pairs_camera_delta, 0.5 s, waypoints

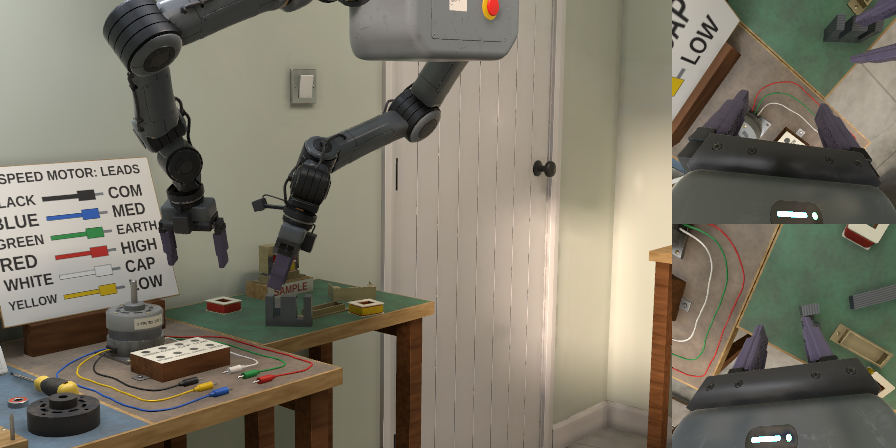R -119 114 1995, -33 93 17, 10 -14 99, 50. L -267 66 1892, 9 88 47, 97 3 -25, 94. Base. Camera 507, 0 -99 -14

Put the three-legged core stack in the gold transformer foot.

R: position x=+38 y=-16 z=+35 rotation rx=+0.0 ry=-0.4 rz=-0.5 | base forward=+0 left=+0 turn_left=+0.0
